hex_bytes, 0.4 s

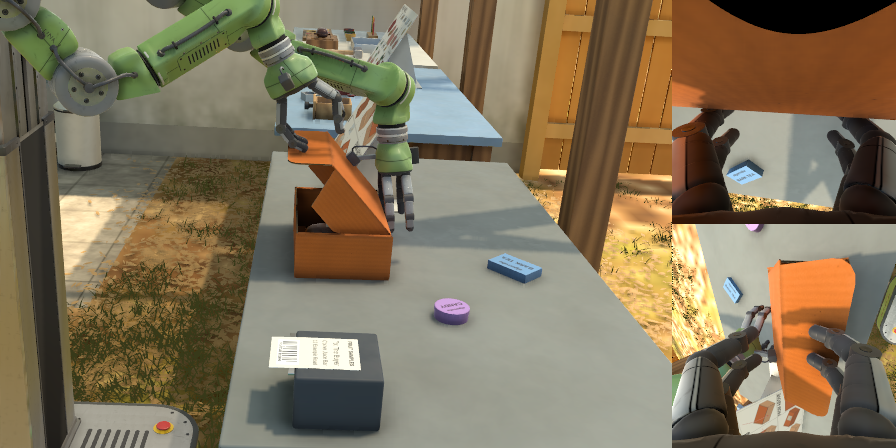R -8 344 1349, 50 86 2, -86 50 -4, 56, tips 19 -36 147, 18 36 146, -18 36 146, -18 -36 147. L 149 519 1418, 13 99 -10, -4 10 99, 110, tips 18 63 146, 18 -63 147, -18 -63 146, -18 63 147. Base. Camera 1384, 2 36 93, 100 -6 0

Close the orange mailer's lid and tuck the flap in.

7FF8AB9E87107F98048E4800800800800800800800800800800800800800800800800800800212800800800800800800800800800800800800800800800
